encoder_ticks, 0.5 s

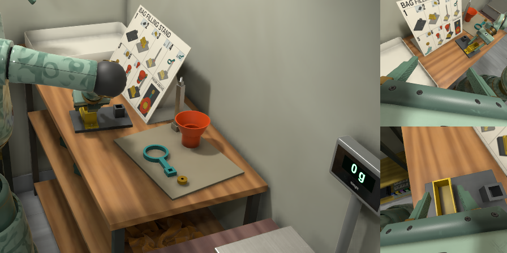R joints 91 16 -120 103 73 -20 -166, 394 86 53, 1 68 -73, 100 -1 0, 60. L joints -49 52 83 125 145 -94 165, 309 448 308, 59 -50 -63, -67 -74 -4, 110. Torso joints 308. Camera 103 -1533 1003, 32 79 -52, 94 -33 8
3082,2233,682,3214,2877,1815,154,60,1494,2636,2996,3465,3703,983,3931,110,308

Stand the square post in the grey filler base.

3120,2255,688,3258,2889,1797,178,60,1494,2635,2996,3466,3703,983,3931,110,308
